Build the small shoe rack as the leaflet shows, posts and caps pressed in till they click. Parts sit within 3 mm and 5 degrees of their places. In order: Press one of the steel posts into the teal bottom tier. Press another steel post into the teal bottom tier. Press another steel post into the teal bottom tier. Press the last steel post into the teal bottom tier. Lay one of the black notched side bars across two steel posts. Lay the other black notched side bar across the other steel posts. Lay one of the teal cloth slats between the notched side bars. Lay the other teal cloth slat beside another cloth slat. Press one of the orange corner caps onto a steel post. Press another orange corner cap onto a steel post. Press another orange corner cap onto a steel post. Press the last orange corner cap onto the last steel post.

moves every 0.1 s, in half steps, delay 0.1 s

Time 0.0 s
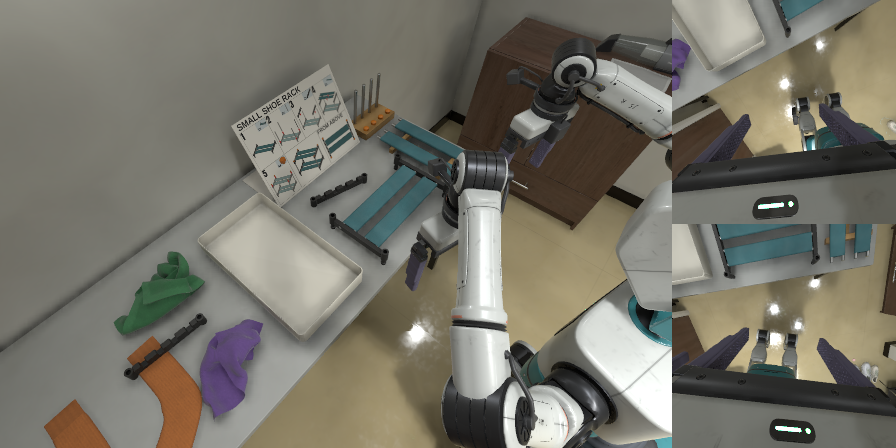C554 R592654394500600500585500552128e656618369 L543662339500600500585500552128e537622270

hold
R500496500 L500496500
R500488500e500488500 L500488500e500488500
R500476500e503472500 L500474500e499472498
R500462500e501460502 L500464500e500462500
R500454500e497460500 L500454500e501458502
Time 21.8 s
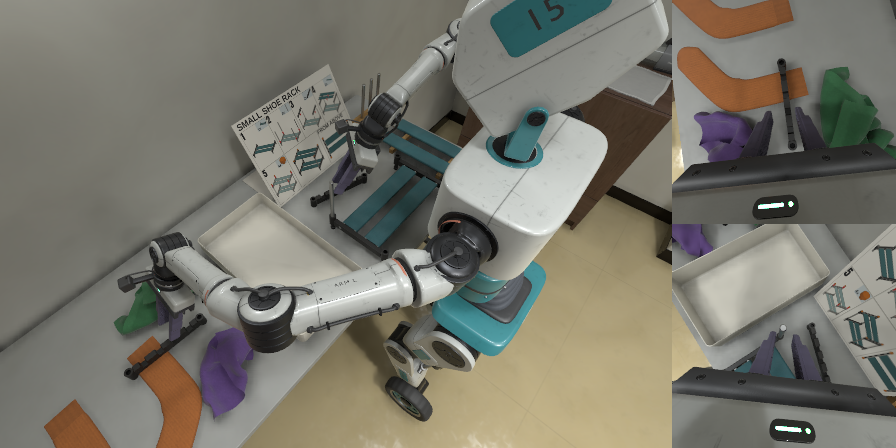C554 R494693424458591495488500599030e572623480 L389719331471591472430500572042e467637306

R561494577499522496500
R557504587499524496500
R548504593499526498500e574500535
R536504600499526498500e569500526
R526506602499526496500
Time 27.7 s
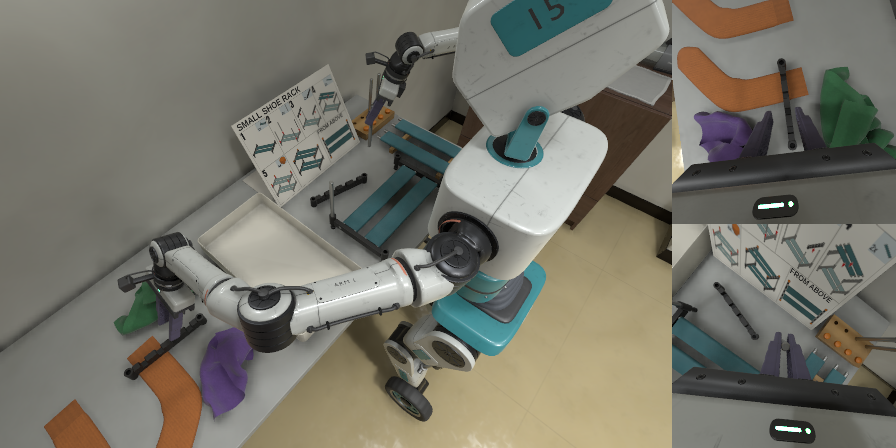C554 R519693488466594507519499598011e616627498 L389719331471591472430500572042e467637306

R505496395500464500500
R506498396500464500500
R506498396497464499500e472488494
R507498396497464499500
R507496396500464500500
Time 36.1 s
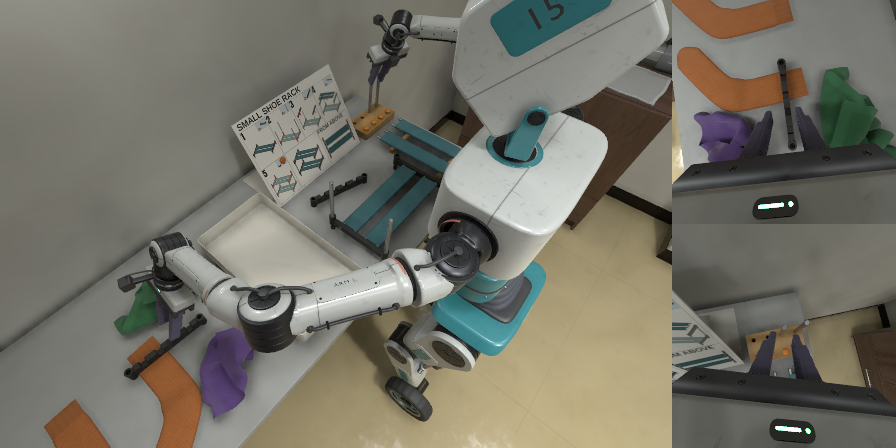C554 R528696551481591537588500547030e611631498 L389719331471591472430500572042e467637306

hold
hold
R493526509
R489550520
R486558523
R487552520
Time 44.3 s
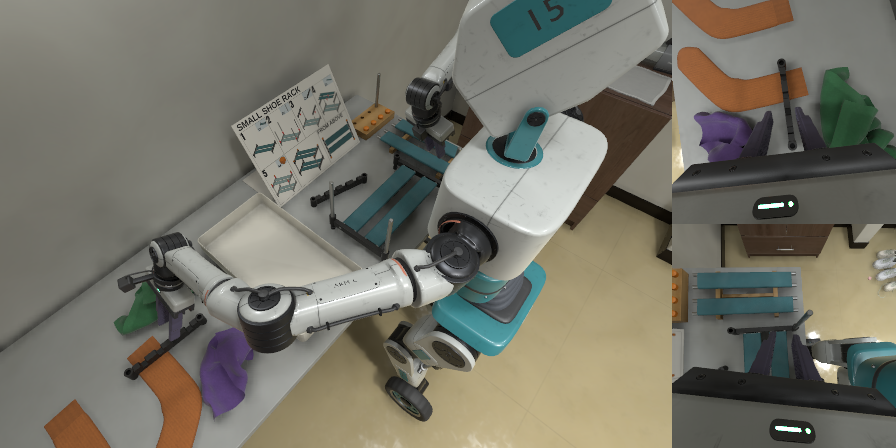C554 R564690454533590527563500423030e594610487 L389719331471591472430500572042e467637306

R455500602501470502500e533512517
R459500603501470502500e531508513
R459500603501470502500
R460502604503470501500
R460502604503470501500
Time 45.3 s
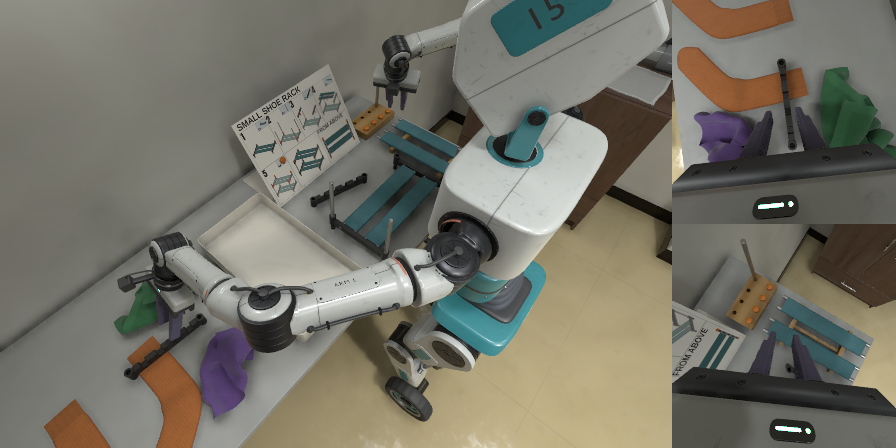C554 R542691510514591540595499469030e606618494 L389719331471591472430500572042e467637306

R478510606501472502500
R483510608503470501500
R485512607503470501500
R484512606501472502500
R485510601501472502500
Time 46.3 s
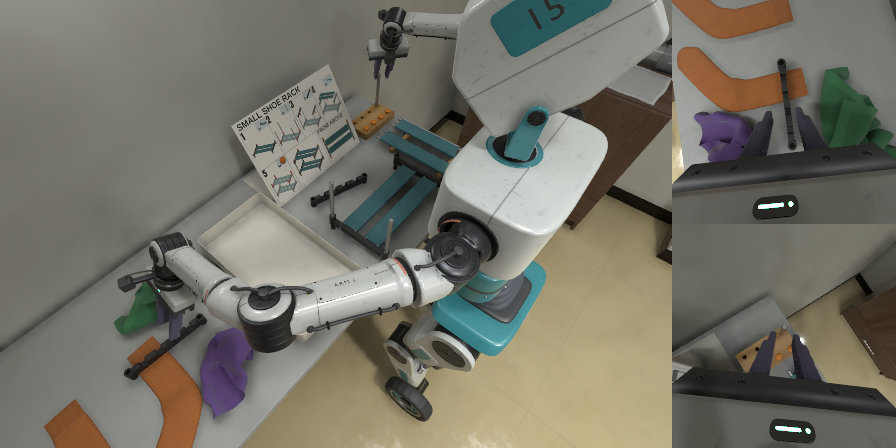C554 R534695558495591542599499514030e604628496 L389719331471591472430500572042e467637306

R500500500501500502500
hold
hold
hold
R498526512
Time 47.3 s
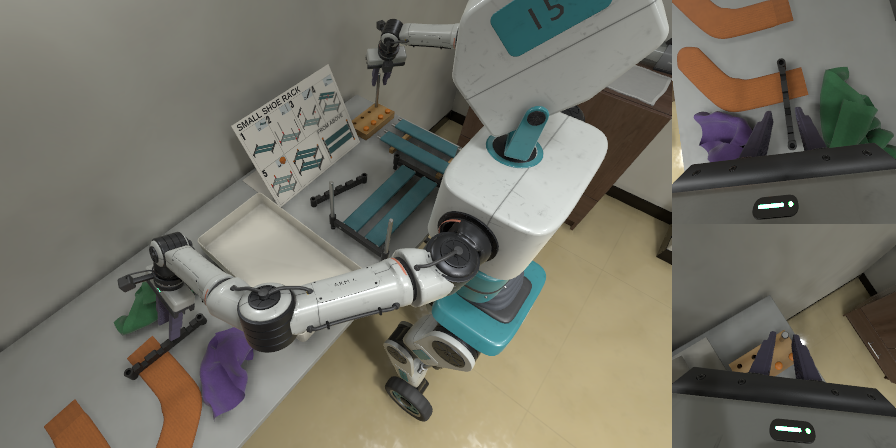C554 R533707564494591542599500514030e600634496 L389719331471591472430500572042e467637306

R499522509
R500510504
hold
hold
hold
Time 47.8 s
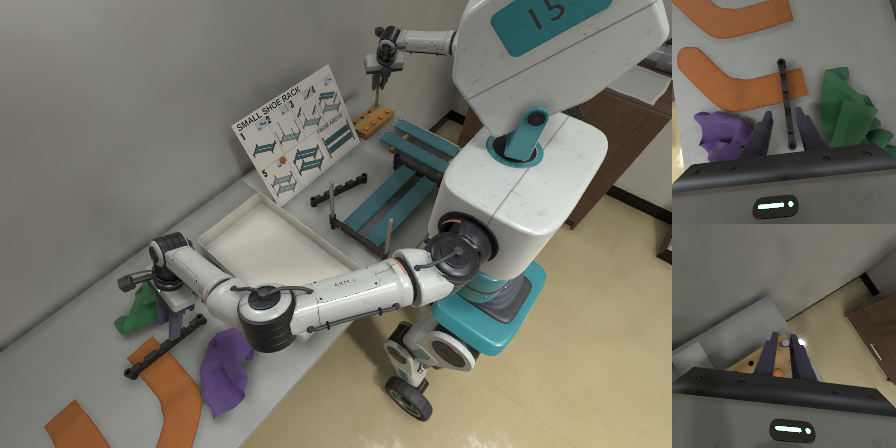C554 R532713566494591542599500514011e597638496 L389719331471591472430500572042e467637306

hold
hold
R500474500
R500448500
R500432496
R502430488500502500500
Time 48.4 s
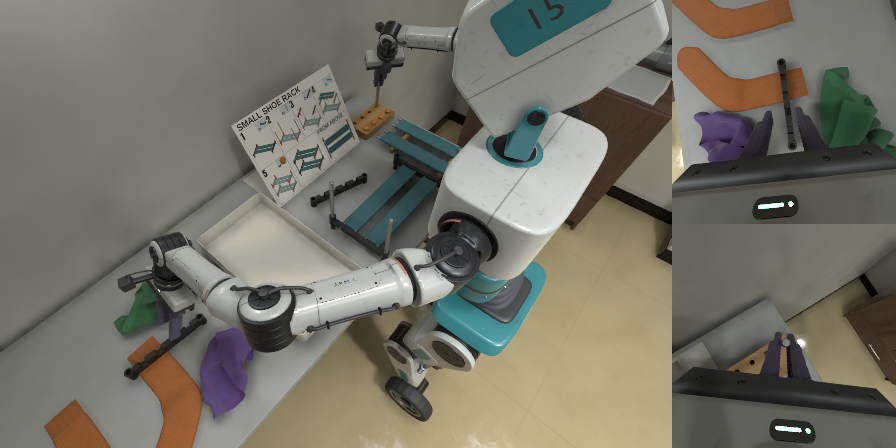C554 R532707566494591542599500514011e598635496 L389719331471591472430500572042e467637306

R507444463500508500500
R511462435500514500500
R515478414499516498500e537464500
R518490400497518499500e532470500
R518494396497520499500e525476498
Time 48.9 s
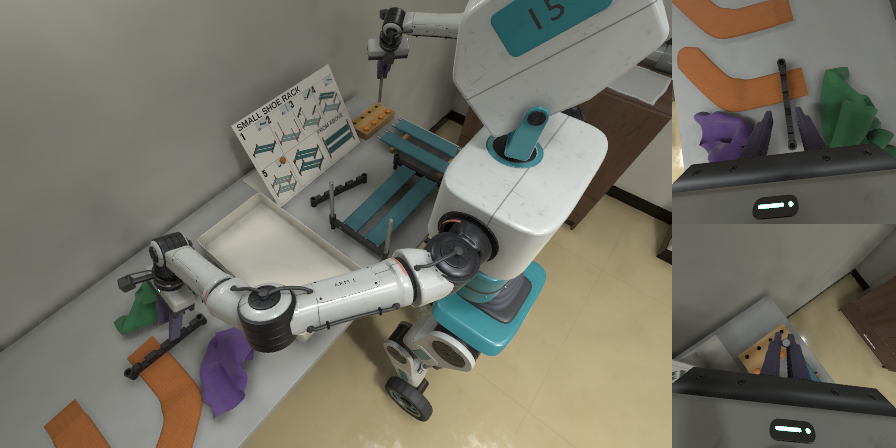C554 R534694553497590543600500506011e606626496 L389719331471591472430500572042e467637306

R519496397497520499500e516480498
R519496397497520499500
R518496396499520498500
R516496394499518498500
R516494394498518501500
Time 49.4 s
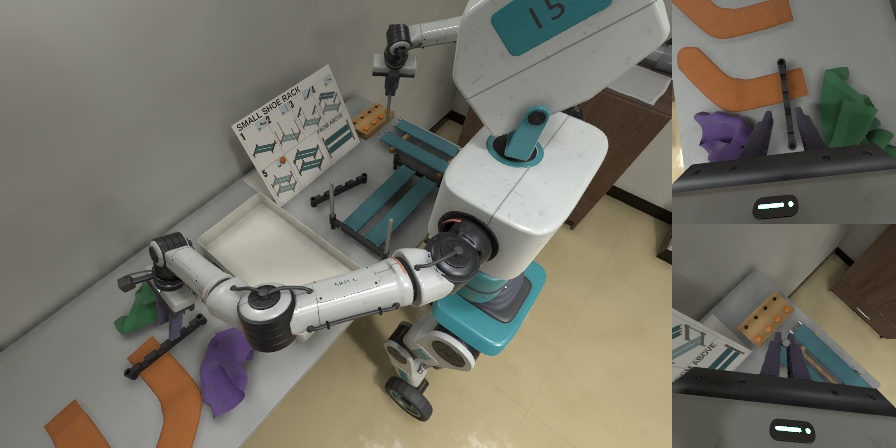C554 R540692524505590542599500487011e610620496 L389719331471591472430500572042e467637306

R518494396498520501500
R518496396497520499500e474480489
R515500399497518499500
R513504409497518499500
R509516438497512499500
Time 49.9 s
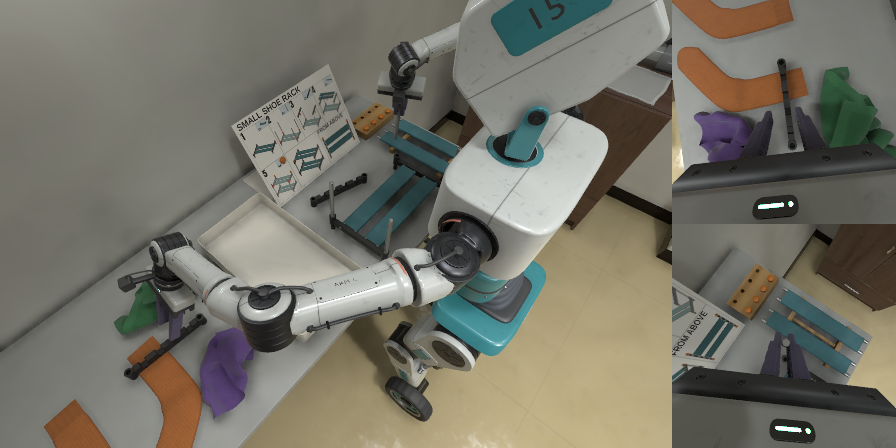C554 R544690496512590541596501470011e606616494 L389719331471591472430500572042e467637306

R506528467499506498500
R503524486
R499512496
R498504501498500501500
hold
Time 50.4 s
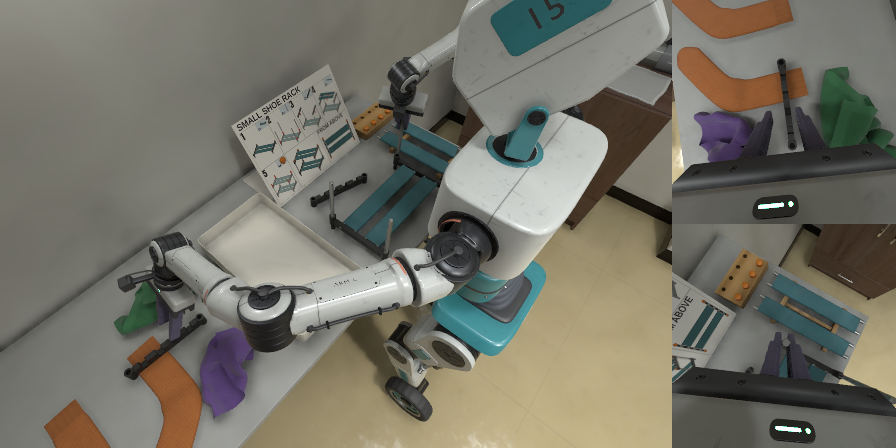C554 R546695487515590540593500465011e601616493 L389719331471591472430500572042e467637306

R500500500
hold
hold
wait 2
R500512500
R500524500
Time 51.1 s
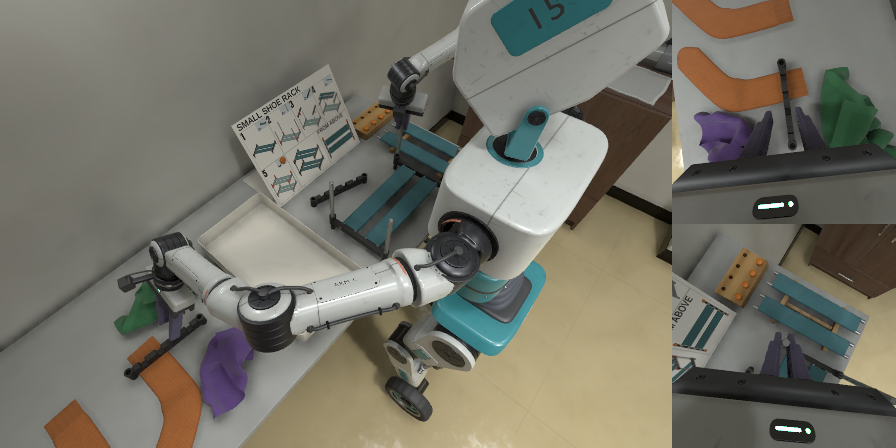C554 R546695487515591539593500464011e601617493 L389719331471591472430500572042e467637306

R500528500
R500528500501500502500
R502528499
R500526500
R500524500
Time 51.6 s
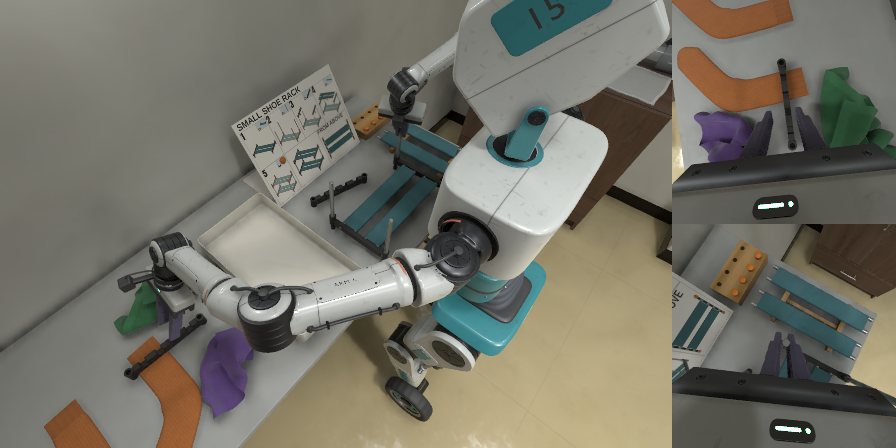C554 R546703487515591540593500464011e600620494 L389719331471591472430500572042e467637306

R500530500
R502532499
hold
hold
hold
R502514499
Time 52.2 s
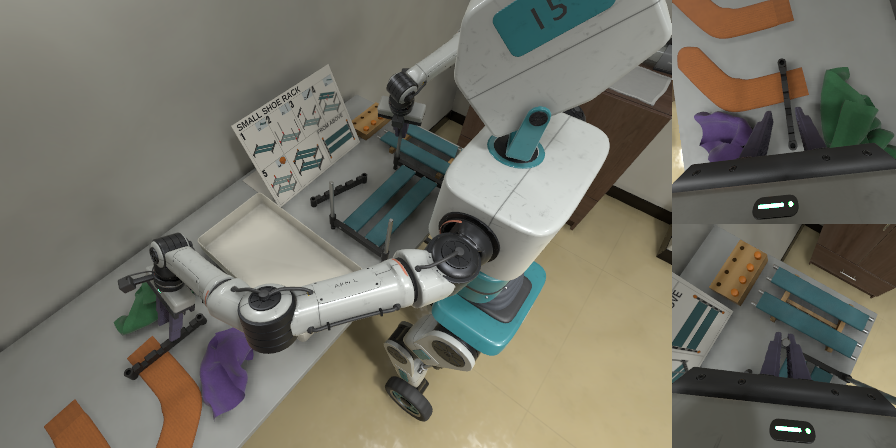C554 R546703487515590540593500464011e599621494 L390719330470591472430500572042e467637306

R502500499500500500519
R500496500
hold
hold
R499496498e501490497
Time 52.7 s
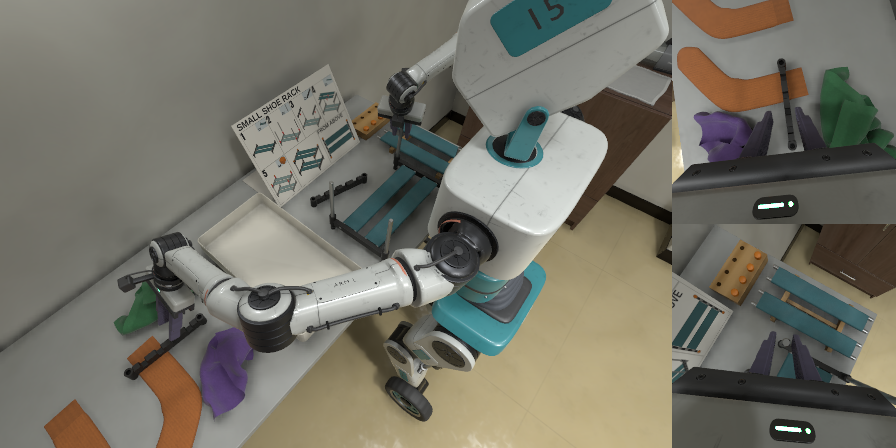C554 R546702487515591540593500464030e599621494 L389719331471591472430500572042e467637306

R496478489e497480493
R490456476500500500512
R477452464496504501500
R464462459493510505500
R448494461490518508500
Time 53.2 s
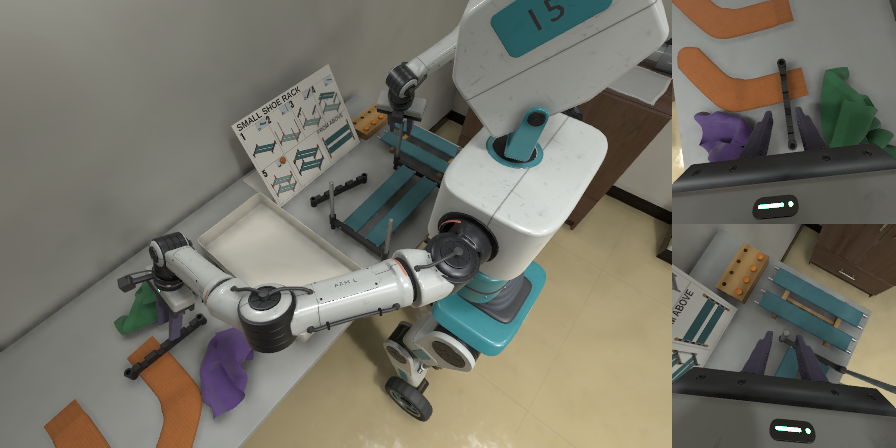C554 R543695482515591539593501463042e597616491 L389718331471591472430500572042e467637306

R433526462487524510500
R425540463486528512500
R425542463486528514500
R425542463486528514500
R423542464484528513500
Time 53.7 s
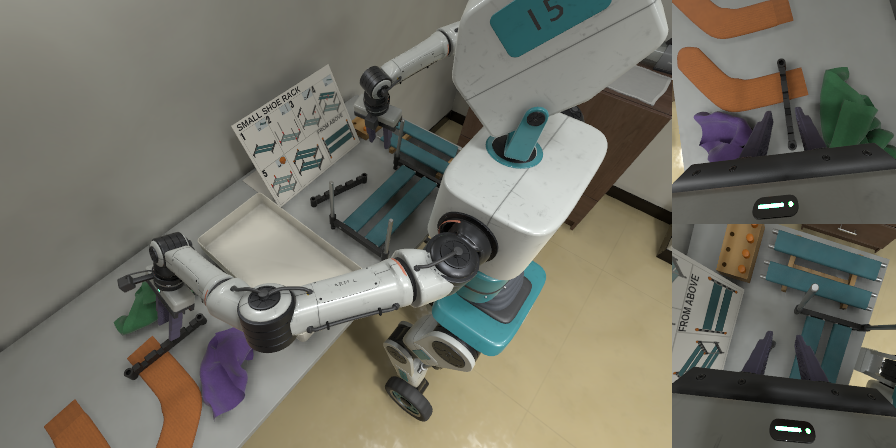C554 R525700471513596525582503443042e583621487 L389719331471591472430500572042e467637306

R423540464484528513500
R423540464486528514500e461528477
R423540464486528514500
R426540465486528514500
R439532473488522513500
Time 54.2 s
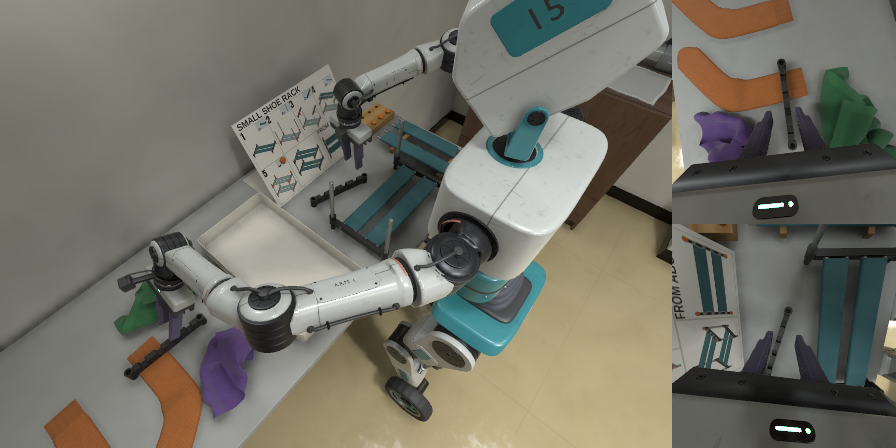C554 R504711461507600507562502422042e569630480 L389718331471591472430500572042e467637306

R456522481491516510500
R477512490496508506500
hold
R498500501
hold
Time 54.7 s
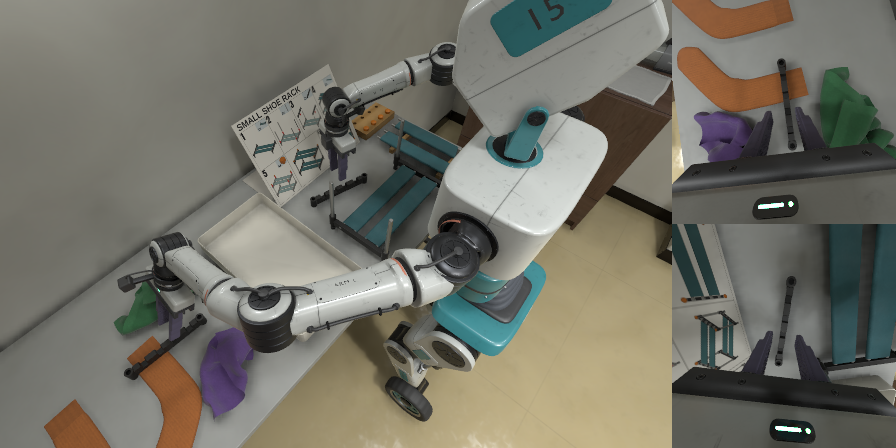C554 R494717456500600500552500414042e565636476 L389719331471591472430500572042e467637306

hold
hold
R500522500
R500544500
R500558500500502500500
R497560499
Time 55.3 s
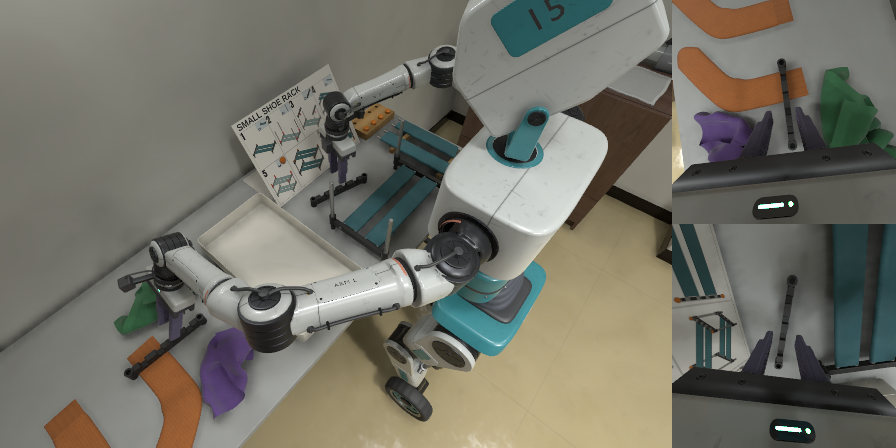C554 R494721456500600500552500414042e564638476 L389719331471591472430500572042e467637306

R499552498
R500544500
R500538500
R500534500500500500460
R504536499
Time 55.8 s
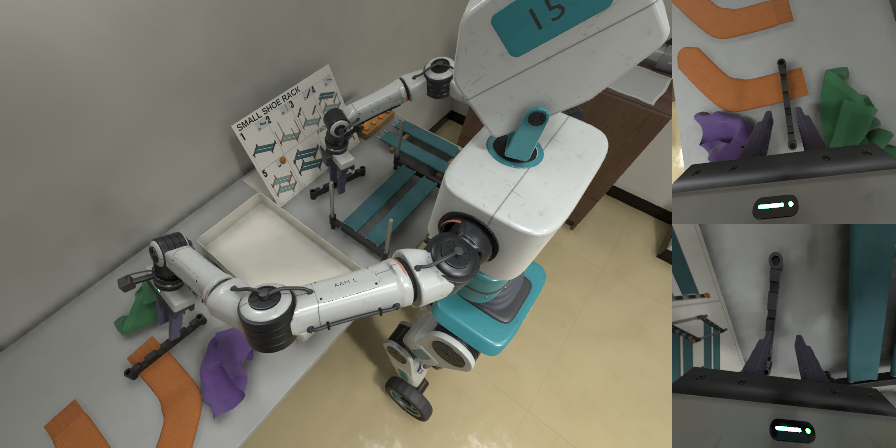C554 R493733456499600501551501414042e563645475 L390718330470591472430500572042e467637306

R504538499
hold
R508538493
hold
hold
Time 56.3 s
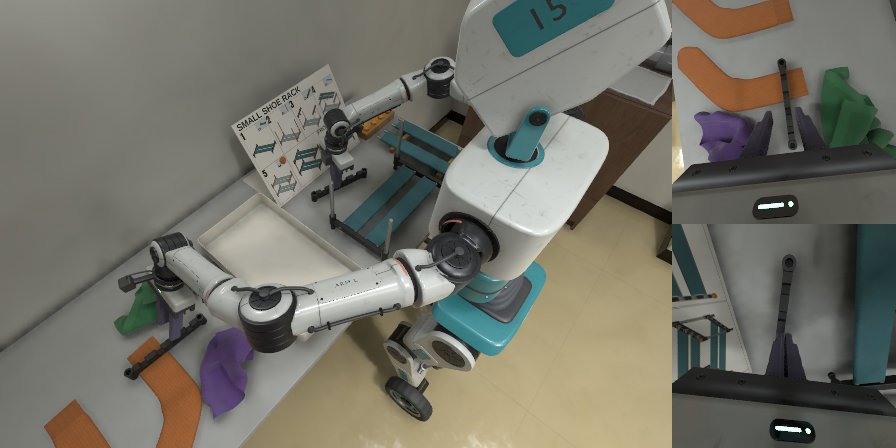C554 R491733458497600504551504414000e563645474 L390718330470591472430500572042e467637306

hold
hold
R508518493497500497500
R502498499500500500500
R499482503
